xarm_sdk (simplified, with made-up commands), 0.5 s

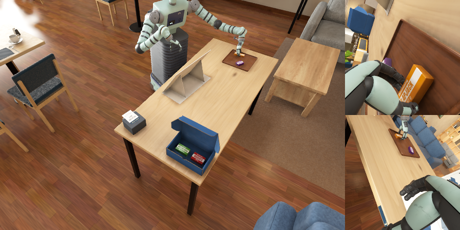R 433 -209 154, 0 0 -100, 64 76 0, 62, tips 13 2 105, 18 76 106, 4 76 105. L 671 380 22, 30 16 -94, -46 89 0, 31, tips 13 -16 104, 18 -60 105, 3 -60 105. Base. Camera 1801 -1142 1195, -55 36 -76, 55 83 -1
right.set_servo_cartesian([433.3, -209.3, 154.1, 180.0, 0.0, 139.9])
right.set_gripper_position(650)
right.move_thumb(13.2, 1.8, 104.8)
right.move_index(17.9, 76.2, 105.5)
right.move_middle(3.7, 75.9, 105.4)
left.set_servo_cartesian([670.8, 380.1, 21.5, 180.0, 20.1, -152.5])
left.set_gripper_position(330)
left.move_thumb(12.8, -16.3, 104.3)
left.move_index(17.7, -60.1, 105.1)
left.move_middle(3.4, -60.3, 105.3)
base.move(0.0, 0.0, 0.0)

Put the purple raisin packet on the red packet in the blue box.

right.set_servo_cartesian([433.3, -209.6, 154.1, 179.9, 0.0, 139.9])
right.set_gripper_position(649)
right.move_thumb(13.2, 1.5, 104.9)
right.move_index(17.9, 76.6, 105.5)
right.move_middle(3.8, 75.2, 105.4)
left.set_servo_cartesian([651.1, 365.5, 71.2, 180.0, 18.9, -151.7])
left.set_gripper_position(172)
left.move_thumb(13.8, -32.4, 100.9)
left.move_index(17.6, -50.4, 103.0)
left.move_middle(3.4, -54.1, 103.1)
